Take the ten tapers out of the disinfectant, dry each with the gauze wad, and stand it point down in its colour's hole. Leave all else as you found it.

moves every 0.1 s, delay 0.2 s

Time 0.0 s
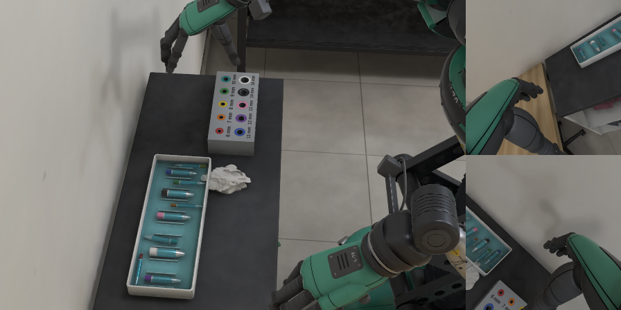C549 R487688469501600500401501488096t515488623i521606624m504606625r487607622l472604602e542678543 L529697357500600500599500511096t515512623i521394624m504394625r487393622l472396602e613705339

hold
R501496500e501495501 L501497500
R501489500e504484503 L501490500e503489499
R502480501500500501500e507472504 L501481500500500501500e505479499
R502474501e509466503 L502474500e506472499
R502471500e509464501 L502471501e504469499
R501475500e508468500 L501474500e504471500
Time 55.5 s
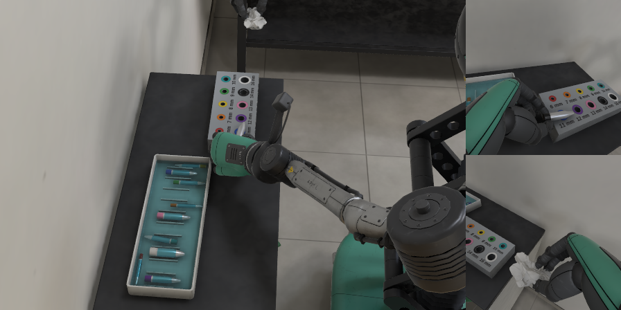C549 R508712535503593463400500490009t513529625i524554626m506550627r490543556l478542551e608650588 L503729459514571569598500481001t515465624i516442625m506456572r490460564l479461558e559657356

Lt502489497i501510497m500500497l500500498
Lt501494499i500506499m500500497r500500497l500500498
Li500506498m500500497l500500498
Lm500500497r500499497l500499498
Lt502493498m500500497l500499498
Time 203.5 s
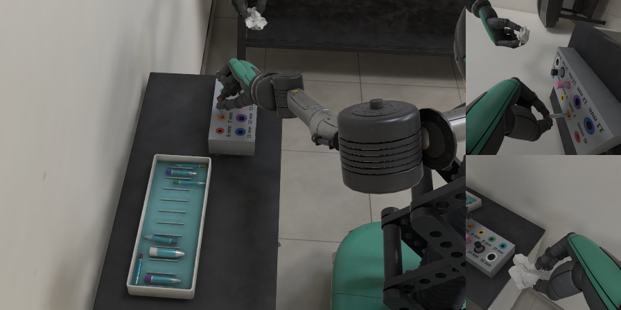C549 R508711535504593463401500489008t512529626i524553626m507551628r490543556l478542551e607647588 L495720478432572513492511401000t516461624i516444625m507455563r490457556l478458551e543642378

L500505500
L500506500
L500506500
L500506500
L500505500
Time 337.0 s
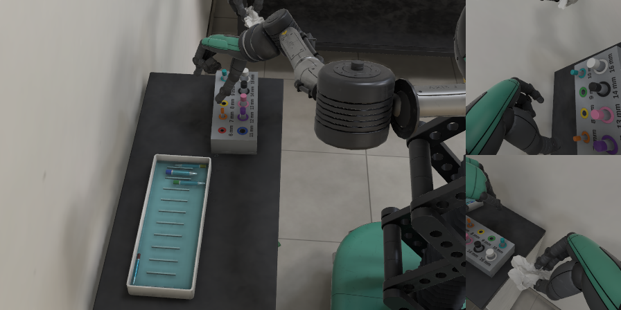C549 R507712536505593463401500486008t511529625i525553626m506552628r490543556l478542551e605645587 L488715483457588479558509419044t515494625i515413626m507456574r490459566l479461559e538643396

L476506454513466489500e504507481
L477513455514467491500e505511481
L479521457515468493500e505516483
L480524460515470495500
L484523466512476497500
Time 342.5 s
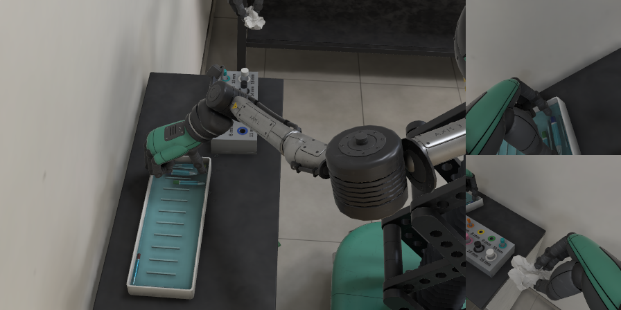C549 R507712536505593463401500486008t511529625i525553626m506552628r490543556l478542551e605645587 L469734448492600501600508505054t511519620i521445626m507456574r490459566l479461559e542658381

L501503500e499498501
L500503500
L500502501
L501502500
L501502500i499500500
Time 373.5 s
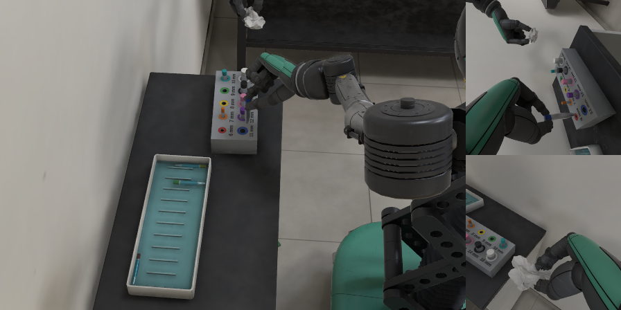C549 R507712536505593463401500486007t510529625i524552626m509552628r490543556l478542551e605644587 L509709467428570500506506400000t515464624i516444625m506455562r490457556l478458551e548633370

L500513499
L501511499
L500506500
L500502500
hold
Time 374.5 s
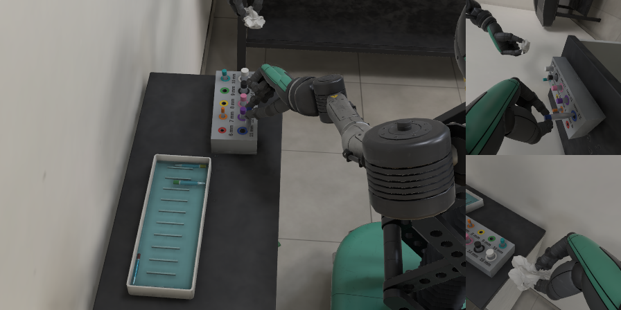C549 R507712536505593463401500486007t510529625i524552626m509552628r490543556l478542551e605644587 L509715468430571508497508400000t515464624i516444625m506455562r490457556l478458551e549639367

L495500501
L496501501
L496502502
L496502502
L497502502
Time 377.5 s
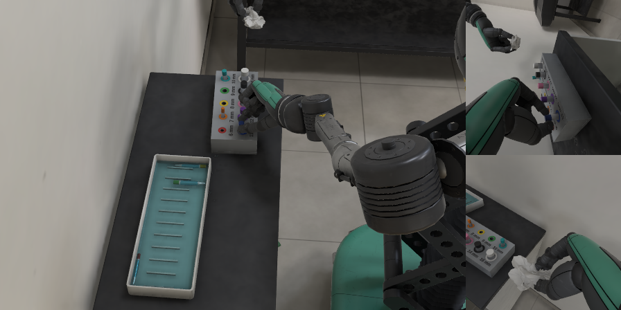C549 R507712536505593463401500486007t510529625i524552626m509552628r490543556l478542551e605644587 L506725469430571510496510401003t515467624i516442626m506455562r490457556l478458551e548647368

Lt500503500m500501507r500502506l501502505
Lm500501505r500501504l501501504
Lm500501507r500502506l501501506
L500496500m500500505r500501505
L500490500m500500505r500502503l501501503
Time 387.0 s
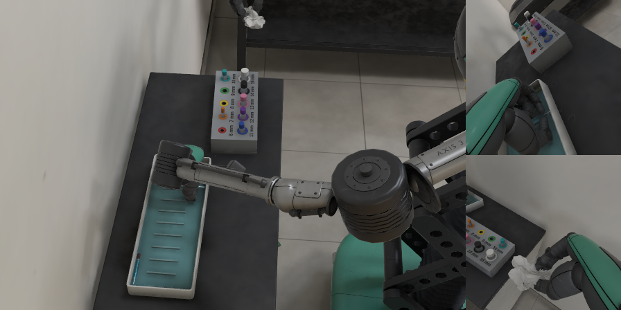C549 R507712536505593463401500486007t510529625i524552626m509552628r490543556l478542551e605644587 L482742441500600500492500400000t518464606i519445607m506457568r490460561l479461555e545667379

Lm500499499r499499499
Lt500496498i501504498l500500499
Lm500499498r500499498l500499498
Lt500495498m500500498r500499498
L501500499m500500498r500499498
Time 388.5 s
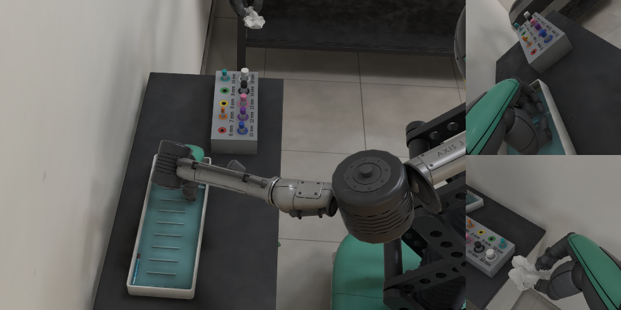C549 R507712536505593463401500486007t510529625i524552626m509552628r490543556l478542551e605644587 L482741441500600500492500400000t517463606i519445608m506455564r490457557l478459551e545667379

L500485501m500500502l500501502
L501482503500496500500
L502480506500490500500
L504479510500479500500
L505479515500471500500e507479479
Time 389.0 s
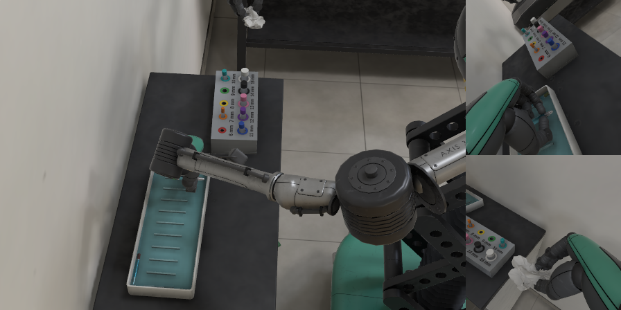C549 R507712536505593463401500486007t510529625i524552626m509552628r490543556l478542551e605644587 L482735441500600500496500400000t517464606i519445608m507456567r490458560l478460554e546665376

L506481517500467500500e505475483
L507483518501467500500e503474489
L507487518501468499500t501497499i501504498
L506491517501468499500t501496499r500500499l501499499e498483501
L507496516500468499500t501496498i501505497m500500499l500499498e498499503
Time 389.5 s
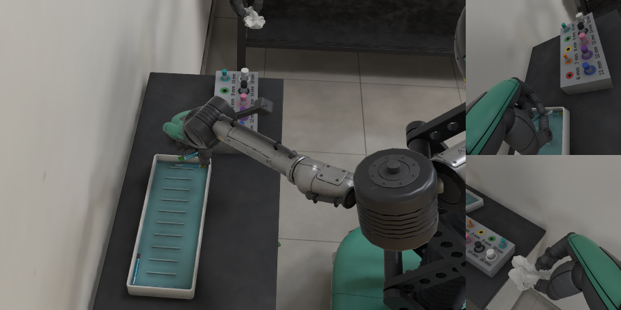C549 R507712536505593463401500486007t510529625i524552626m509552628r490543556l478542551e605644587 L485725449500600500546500411000t517464606i519445608m507456567r490458560l478460555e548654368

L507498517500466499500m500500497r500499498e496512507
L506498519500462500500t500495498r500499498l500499498e492514515
L506500521500459500500
L506499522500459501500
L506502520499460500500m500499499r499499499l500500499
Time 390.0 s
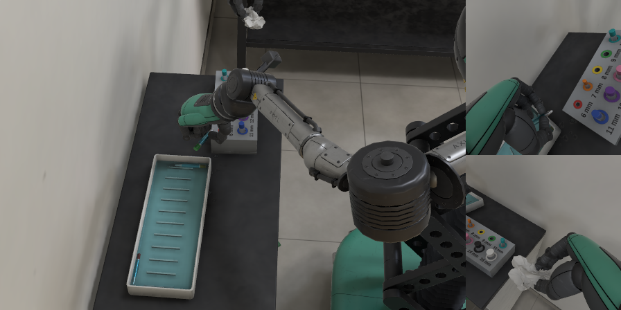C549 R507712536505593463401500486007t510529625i524552626m509552628r490543556l478542551e605644587 L488724458501600500588500453000t518463606i519445608m507456564r490458557l478459552e547654370

L506502519499463500500
L505503514499470500500e490505536
L504502510499479500500
L502501505499488499500t501497499i501504498
L502501502t500498499i500503498m500501501r500501500l501500501
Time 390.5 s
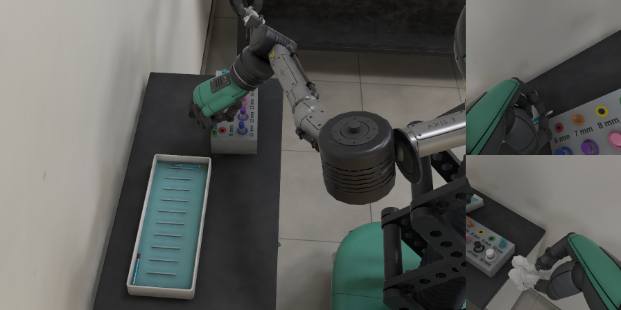C549 R507712537505593463401500486007t510529625i524552626m509552628r490543556l478542551e605644587 L491724467499600500599501513000t517463606i519445608m507455563r490457556l478458551e540659388

Lm500501502r500501502l501501502
Lm500501503r500501503
Lm500500503l501501502
hold
L500501500
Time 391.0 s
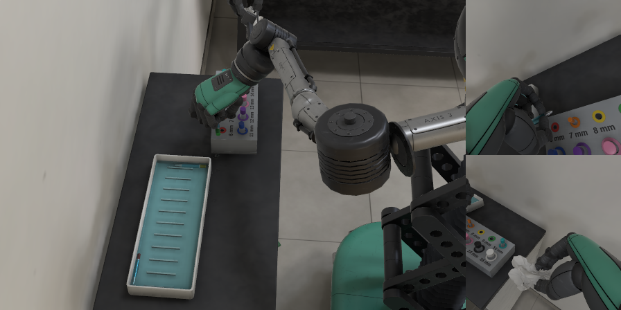C549 R507712536505593463401500486007t510529625i524552626m509552628r490543556l478542551e605643587 L491724468500600500598500520000t517464606i519445608m507456566r490458559l479459553e539659392

L500505500498499500500
L500508501497499500500
L500510501m500501501r500501501l500500501
L500510501499500500500
L500509500
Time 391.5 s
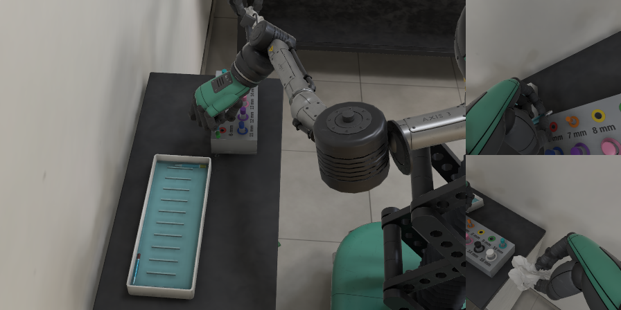C549 R507712536505593463401500486007t510529625i524552626m509552628r490543556l478542551e605643587 L491727469500600497598500521000t517464606i519445608m507456567r490458560l479460554e539660394

L500507500
L500505500
L500503500
L500502500
hold
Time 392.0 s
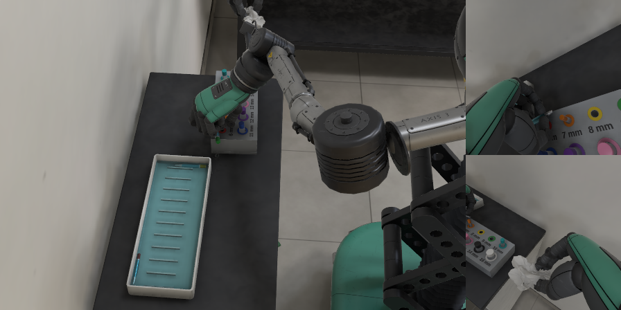C549 R507712536505593463401500486007t510529625i524552626m509552628r490543556l478542551e605643587 L491731469500600497598500521000t517464606i519445608m507457568r490459560l478460555e539662395

hold
hold
Lt500499499i500502499
Lt500499500i500501500
Lt500501500i500499500
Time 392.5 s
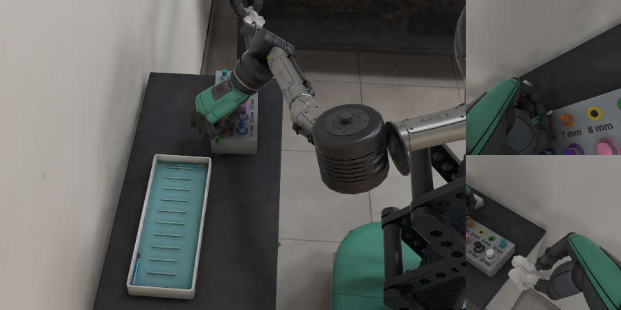C549 R507712536505593463401500486007t510529625i524552626m509552628r490543556l478542551e605643587 L491731469500600497598500521000t517464606i519445608m507457568r490459560l478460555e539662395

Lt500502500i500498500
Lt500503500i500497500
Lt500505501i499494500m500500502r500500501l500500501
Lt500502500m500500504r500501503l500500502
Lm500500505
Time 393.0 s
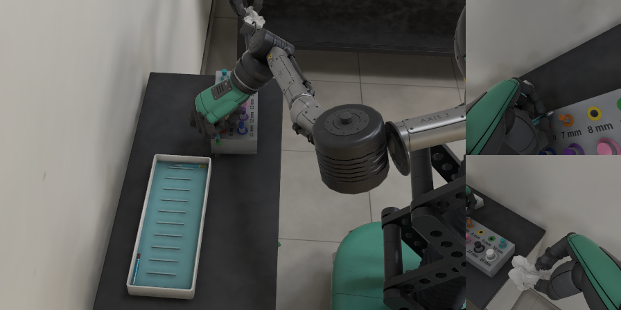C549 R507712536505593463401500486007t510529625i524552626m509552628r490543556l478542551e605643587 L491731469500600497598500521002t517466606i519442608m507457568r490459560l478460555e539662395

R499500497 Lm500500502r500501503l500500502
R498499490502500500500 L500498500m500500502r500500502
R495499479504501501500 L500496500r500500502l500500502
R492499466506501501500 L500493499m499500502l501500501
R490500455508501501500 L500488499r500500501l501500501
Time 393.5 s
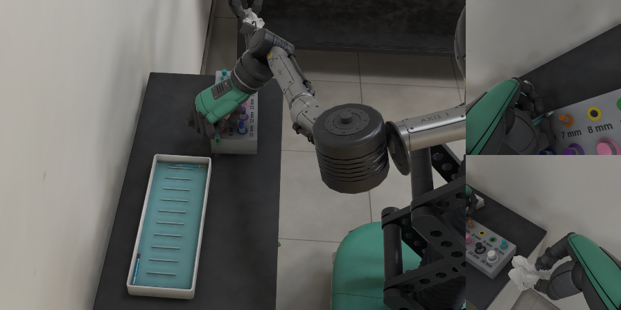C549 R506712534505593464401500486007t510529625i524552626m509552628r490543556l478542551e603643587 L491731469500600497598500521005t517468606i518438608m507457573r490460565l478460558e539662395

R488500448509501501500 L500481499
R487500445509502501500 L501478494504500501500l500501501e500488486
R487500445509502501500e454488470 L505479482512501502500
R487500445510502501500e454489464 L508483468520502504500
R487501445510502502500 L511485456528503506500
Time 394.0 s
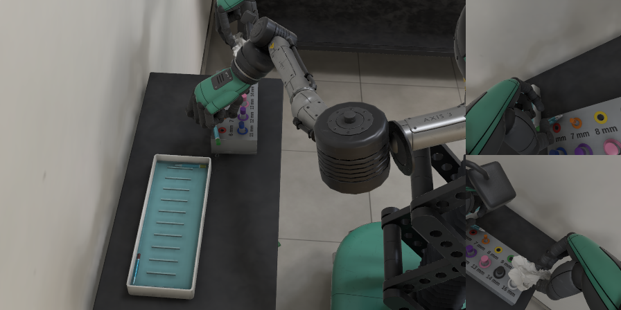C549 R501712510503598478401500488007t510529625i524552626m509552628r490543556l478542551e587638579 L491723467499600501598501521005t517468606i518438608m506457574r490460566l478461559e539659392

R488504445510502501500 L513491448534503506500e557504411
R489504449509502501500 L514497446537503506500l501500500e570501419
R490505456508502501500t506521494 L514503450534503506500
R493507469505501501500t506524492i497490496m496487492 L513507460527503504500
R495503481503500501500t506520494i498492497m496489494 L508505474519502503500
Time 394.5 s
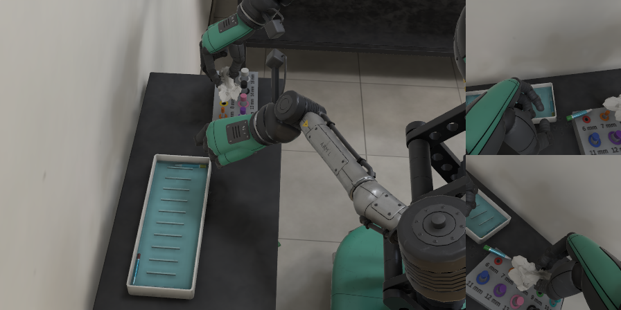C549 R494714484501600496400500492007t510529625i524552626m509552628r490543556l478542551e565634557 L497718446491585552599500516005t517468606i518438608m506457574r490460566l479461559e561659354

R498501493 L504503488
L501502497
R500500501
hold
hold
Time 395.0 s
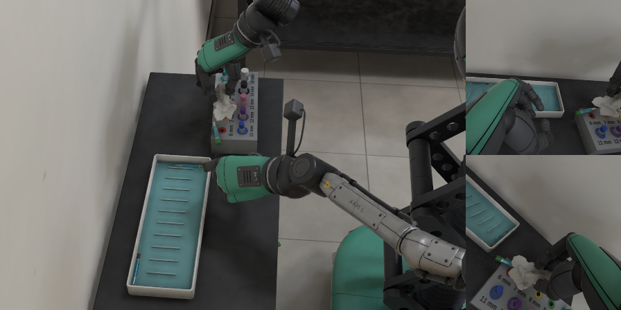C549 R493715477500600500400500492008t512530625i524553626m504551627r490543556l478542551e559635547 L500719438490571570599500514005t517468606i518438608m506457574r490460566l479461559e577659342

hold
Lt500502503i499497504
Lt501512512i498486513
Lt501524518i497470516
Lt499536514i498465510
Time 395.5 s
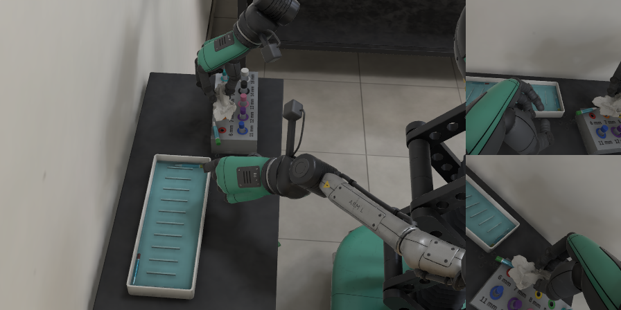C549 R493716477500600500400500492008t512530625i524553626m504551627r490543556l478542551e559635547 L500719437490571570599500514008t517469608i517436611m506457574r490460566l479461559e577659342

Lt498530505i500473501
Lt497520498i501487498
hold
Lt499504499
hold
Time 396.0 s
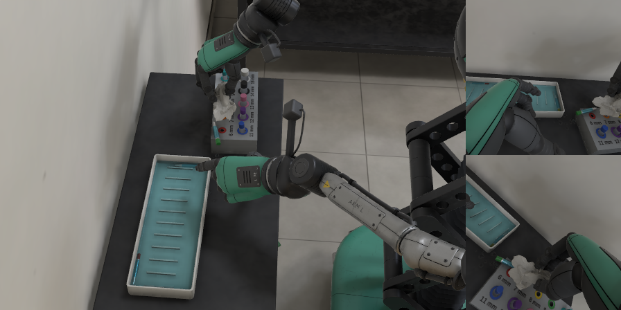C549 R493716477500600500400500492008t512530625i524553626m504551627r490543556l478542551e559635547 L500719437490571570599500514069t516510623i515395624m506457574r490460566l479461559e577659342

hold
hold
hold
hold
hold
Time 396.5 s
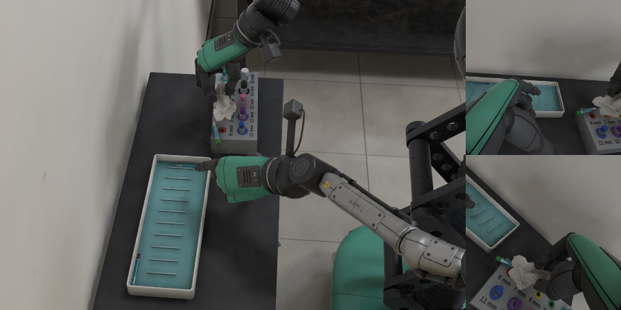C549 R493716477500600500400500492008t512530625i524553626m504551627r490543556l478542551e559635547 L500719438490571570599500514072t515512623i515394624m506457574r490460566l479461559e577659342

hold
hold
hold
hold
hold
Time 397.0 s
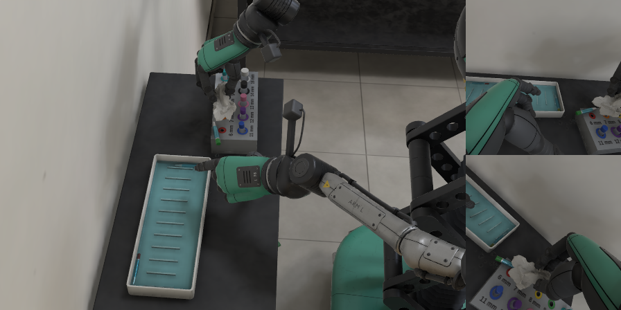C549 R493716477500600500400500492008t512530625i524553626m504551627r490543556l478542551e559635547 L500719438490571570599500514072t515512623i515394624m506457574r490460566l479461559e577659342

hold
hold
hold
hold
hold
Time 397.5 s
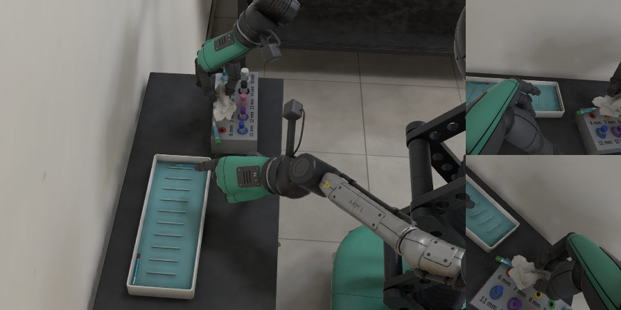C549 R493716477500600500400500492008t512530625i524553626m504551627r490543556l478542551e559635547 L500719437490571570599500514072t515512623i515394624m506457574r490460566l479461559e577659342

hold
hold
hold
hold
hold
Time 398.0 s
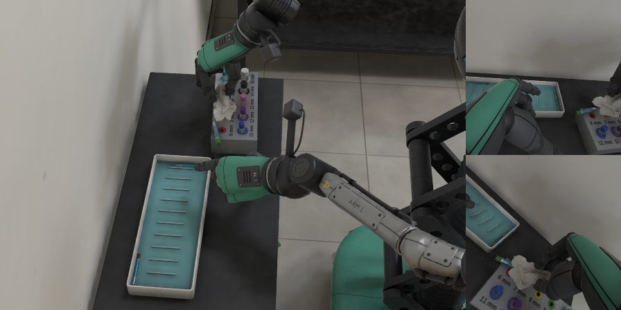C549 R493716477500600500400500492008t512530625i524553626m504551627r490543556l478542551e559635547 L500719437490571570599500514072t515512623i515394624m506457574r490460566l479461559e577659342

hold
R498501484500499500500
R496504470500497500500
R496510468t504521494m501488494
R497514477500498500500t504520494
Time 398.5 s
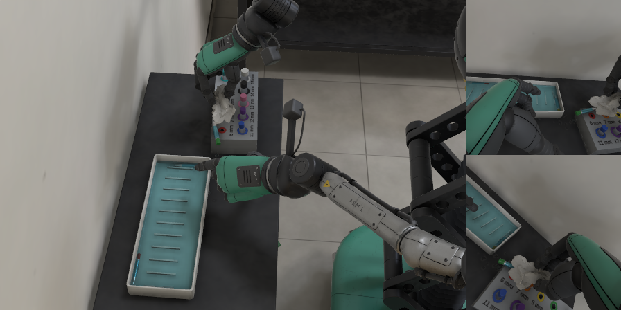C549 R492716473500600500400500491007t512530625i524553626m504551627r490543556l478542551e558635546 L500719438490571570599500514072t515512623i515394624m506457574r490460566l479461559e577659342

R499514488
R500512496m498488494
R500510500
R501509500
R503506499500502500500
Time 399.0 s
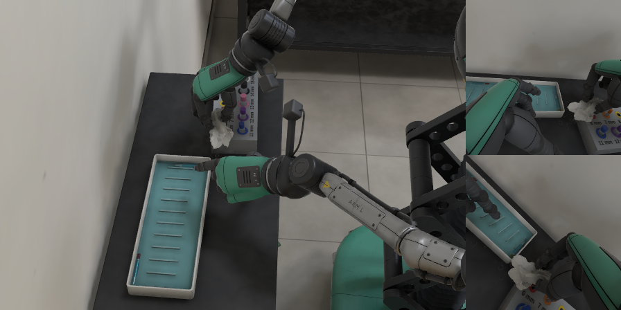C549 R491722465500600500401500488008t512530625i524553626m507552628r490543556l478542551e554640537 L500719438490571570599500514072t515512623i515394624m506457574r490460566l479461559e577659342

R505505499500504500500
R507503499500506500500t505523493i497490496m498487493
R508502499500507500500t506526492i497489496m498486492
R509501499501508500500t506527491i497488495m498485492
R509501498501507500500t505524493i497490496m499487493l501500501
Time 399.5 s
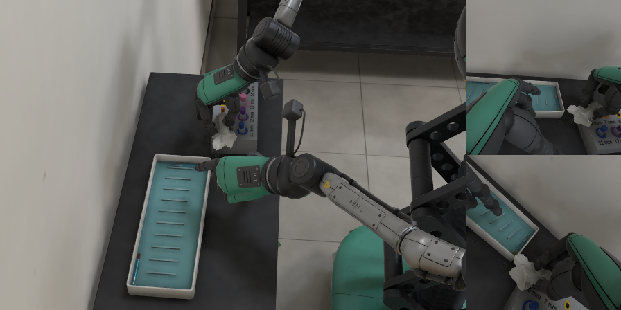C549 R493724464500600500400500495007t511530625i524553626m506551628r490543556l478542551e554641536 L500719437490571570599500514072t515512623i515394624m506457574r490460566l479461559e577659342

R509501498500505500500t505518495i497493497m499490494r500500502l501499502
R509500499500503500500t506519494m497489494r500499502
R510501500t506521494i498492497r500499502l501499502
R509500500t506522494m499488494
R507498500t505523493i497490496
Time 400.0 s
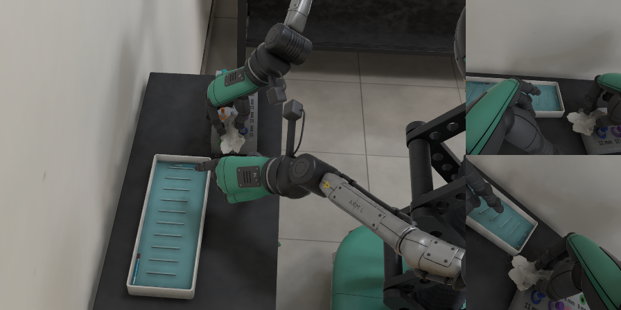C549 R498725464500600500400500504008t511529625i524553626m506551627r490542558l478541552e554641535 L500719437490571570599500514072t515512623i515394624m506457574r490460566l479461559e577659342

R505496500t505520495i497492497m499489494r500501498l500501499
R503493500l500501498
R501491500
R500490500
R500491500r500500499
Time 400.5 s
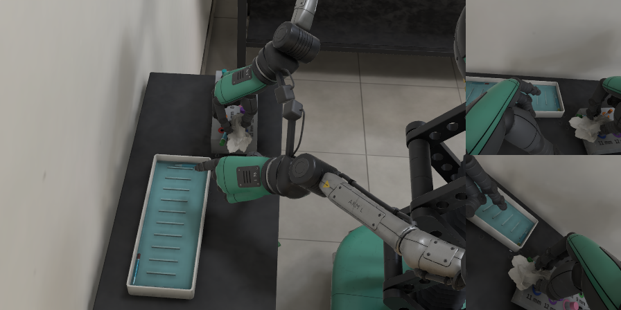C549 R500723464500600501400500504008t511530625i524553626m507552628r490543557l478541552e554640536 L500719437490571570599500514072t515512623i515394624m506457574r490460566l479461559e577659342

R500490502i498491497
R500488507
R499487517500498500500
R498489526500495500500
R498494531500493500500
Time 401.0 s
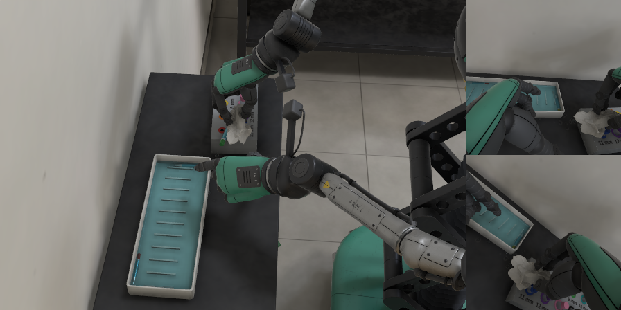C549 R500718466500600501400500503008t512529626i525553626m507551628r490543556l478541551e555637538 L500719437490571570599500514072t515512623i515394624m506457574r490460566l479461559e577659342

R498497529500493500500
R499499518500495499500
hold
hold
hold
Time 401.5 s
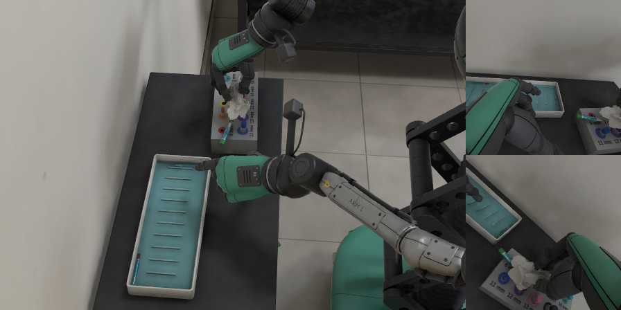C549 R499715478500600500400500493008t512529626i525553626m507551628r490543556l478541551e560635550 L500719438490571570599500514072t515512623i515394624m506457574r490460566l479461559e577659342

R500500500
R500500502 L500499502500501500500t500493502i500507502
R499499509 L498500509501504500500t500488502i500513502
R498497518 L496502518501508500500t500485501i500516501
R497495531 L493504531500513500500t500489500i500512500
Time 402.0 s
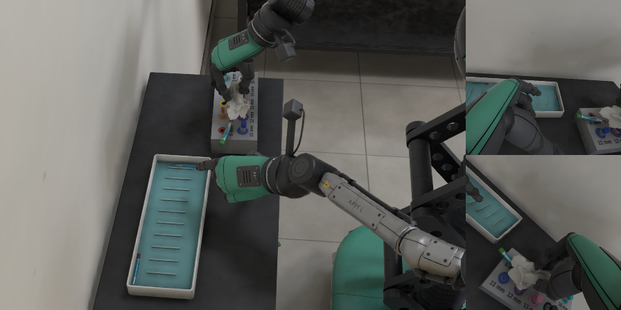C549 R499715478500600500400500493008t512529626i525553626m507551628r490543556l478541551e560635550 L500719438491571570599500513066t515509624i515398625m506457574r490460566l479461559e577659342

R496494541499500501500e519494527 L490505540500516500500t500491499i500510499
R496495539 L490507539500516500500t500490500i500512500
R498495529 L492507533500514501500t500488500i500512500
R500499515 L495508523500510500500t500488500i500512500
L496504514500506500500t500491500i500511500
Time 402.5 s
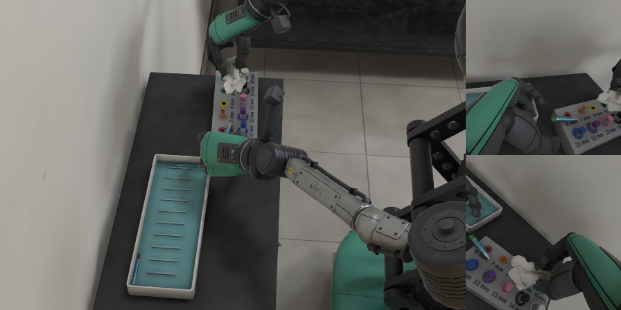C549 R497713495499600499400499494008t512529626i525553626m507551628r490543556l478541551e568633561 L497722455508571570599500488037t515490625i515420625m506457574r490460566l479461559e564659351

L497502506500503500500t500491500i500505500
Lt500492500i500505500
R500499500 Lt500498499i500504499
Lt500499500i500501500
Lt500499500i500501500
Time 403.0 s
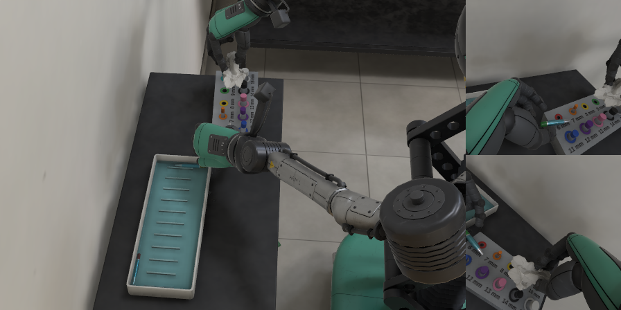C549 R497713497500600500400500494008t512529626i525553626m507551628r490543556l478541551e570633563 L495724460514571569598500480016t515475625i516432625m506457574r490460566l479461559e556656358

Lt500499500i499500500
Lt500498500i500502500
Lt500494499i500506499m500500498r500500499l500500499
Lt500498500i500501500m500499500r500500501l500500501
Li500499500l500500501
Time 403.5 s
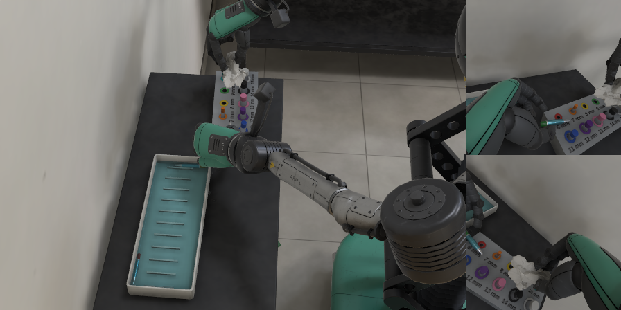C549 R497713497500600500400500494008t512529626i525553626m507551628r490543556l478541551e570633563 L495724460514571569598500480014t515474624i516433625m506457574r490460566l479461559e557656358

Lt500502500r500500501
Li499499500m500500501
L500502500t500501500
L500505499
L501508499
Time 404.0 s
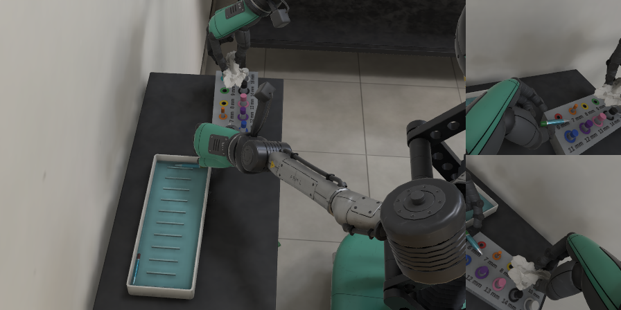C549 R497713497500600500400500494008t512529626i525553626m507551628r490543556l478541551e570633563 L495724460514571569598500480013t515473624i515434625m506456574r490460567l479461560e557656358

L500508499
L500507499
L500505499
L500504500
L500503500
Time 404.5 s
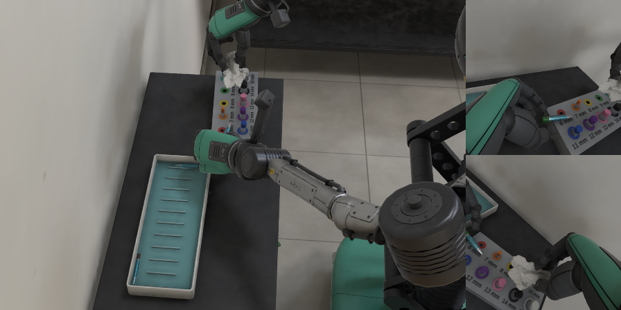C549 R497713497500600500400500494008t512529626i525553626m507551628r490543556l478541551e570633563 L495728459514571569598500480013t515473624i515433625m506456574r490460567l479461560e557658358

L500502500
hold
hold
hold
Lt500496500i500504500
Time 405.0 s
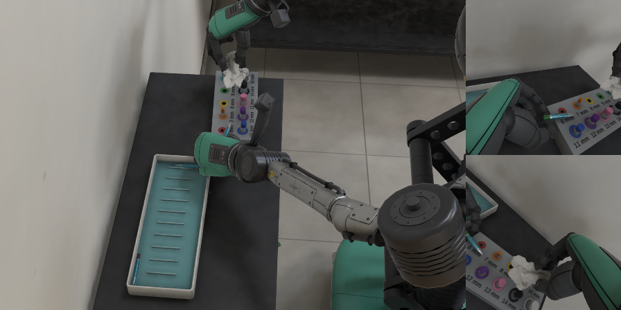C549 R497713497500600500400500494008t512529626i525553626m507551628r490543556l478541551e570633563 L495729459514571569598500480013t515473624i515433625m506456574r490460567l479461560e557659358

hold
Lt500496500i500504500
Lt500496500i501504500
Li501504500
Lt500496500i501504500
